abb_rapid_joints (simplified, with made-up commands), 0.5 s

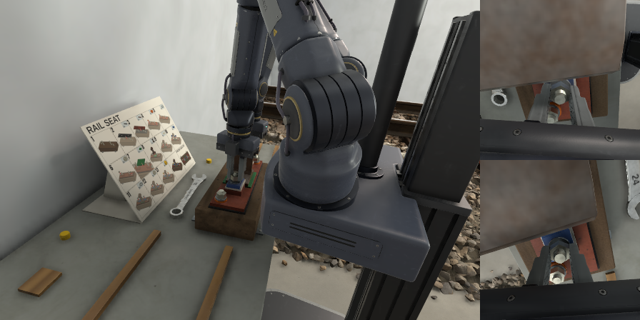R joints 1 41 2 133 -74 22 -14, 319 -180 140, 1 0 -100, 100 -5 1, 23. L joints -51 57 -13 121 -12 17 -39, 291 -18 139, 0 0 -100, -100 6 0, 23. Torso joints 582. Base. Camera 28 649 514, 32 -85 -42, -92 -39 8
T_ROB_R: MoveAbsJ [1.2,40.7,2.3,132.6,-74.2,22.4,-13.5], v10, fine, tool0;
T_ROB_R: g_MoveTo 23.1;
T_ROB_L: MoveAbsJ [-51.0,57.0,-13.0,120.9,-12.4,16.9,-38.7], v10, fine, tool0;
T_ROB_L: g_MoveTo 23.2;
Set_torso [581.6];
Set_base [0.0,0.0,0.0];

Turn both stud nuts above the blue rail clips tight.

T_ROB_R: MoveAbsJ [1.3,40.8,2.5,132.5,-73.7,22.5,-11.0], v10, fine, tool0;
T_ROB_R: g_MoveTo 38.1;
T_ROB_L: MoveAbsJ [-50.7,56.7,-12.7,121.1,-13.8,16.8,-39.8], v10, fine, tool0;
T_ROB_L: g_MoveTo 38.2;
Set_base [0.0,-0.2,0.0];
